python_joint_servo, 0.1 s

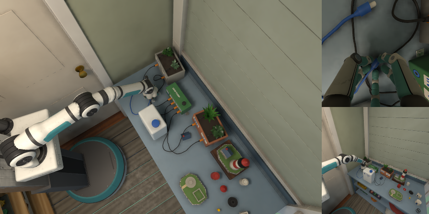R joints -19 85 46 9 40 72, 739 260 23, 12 14 -98, 52 -85 -6, 28, tips 0 -21 147, 21 -7 146, 13 18 146, -13 18 146, -20 -7 146. Torso joints 874. Base. Camera 662 -334 1474, 7 32 -95, 95 -32 -4
arm.servo_j([-0.332, 1.491, 0.802, 0.148, 0.691, 1.258])
arm.gripper.move(0.028)
arm.move_thumb(0.000, -0.021, 0.147)
arm.move_index(0.021, -0.007, 0.146)
arm.move_middle(0.013, 0.018, 0.146)
arm.move_ring(-0.013, 0.018, 0.146)
arm.move_little(-0.020, -0.007, 0.146)
torso.move(0.874)
base.move(0.000, 0.000, 0.000)

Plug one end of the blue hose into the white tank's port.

arm.gripper.move(0.022)
arm.move_thumb(0.000, -0.019, 0.147)
arm.move_middle(0.012, 0.016, 0.147)
arm.move_ring(-0.012, 0.016, 0.147)
arm.move_little(-0.018, -0.006, 0.147)
